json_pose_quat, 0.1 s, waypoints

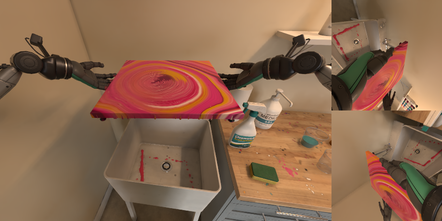R 572 -197 489, 51 85 14, 43 -11 -90, 15, tips 69 88 87, 30 114 118, 6 121 125, -19 114 119, -42 97 103. L 572 186 489, 50 -86 13, -43 -12 89, 16, tips 69 -87 87, 30 -114 118, 6 -122 125, -19 -115 119, -43 -97 103. Base. Head 0 38. Camera 88 0 665, 79 0 -62, 0 -100 0
{"right": {"position": [0.572, -0.197, 0.489], "rotation": [0.666, -0.656, 0.035, -0.354], "gripper": 0.015, "thumb": [0.069, 0.088, 0.087], "index": [0.030, 0.114, 0.118], "middle": [0.006, 0.121, 0.125], "ring": [-0.019, 0.114, 0.119], "little": [-0.042, 0.097, 0.103]}, "left": {"position": [0.572, 0.186, 0.489], "rotation": [0.663, 0.660, 0.025, 0.353], "gripper": 0.016, "thumb": [0.069, -0.087, 0.087], "index": [0.030, -0.114, 0.118], "middle": [0.006, -0.122, 0.125], "ring": [-0.019, -0.115, 0.119], "little": [-0.043, -0.097, 0.103]}, "base": [0.000, 0.000, 0.000], "head": [-0.001, 0.663]}

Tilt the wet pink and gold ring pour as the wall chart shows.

{"right": {"position": [0.571, -0.196, 0.490], "rotation": [0.667, -0.655, 0.035, -0.353], "gripper": 0.014, "index": [0.029, 0.114, 0.118], "middle": [0.006, 0.120, 0.125], "little": [-0.042, 0.095, 0.103]}, "left": {"position": [0.572, 0.185, 0.490], "rotation": [0.664, 0.659, 0.025, 0.353], "gripper": 0.015, "middle": [0.006, -0.120, 0.127], "ring": [-0.020, -0.116, 0.119], "little": [-0.042, -0.096, 0.104]}, "base": [-0.001, 0.000, 0.000], "head": [-0.010, 0.663]}
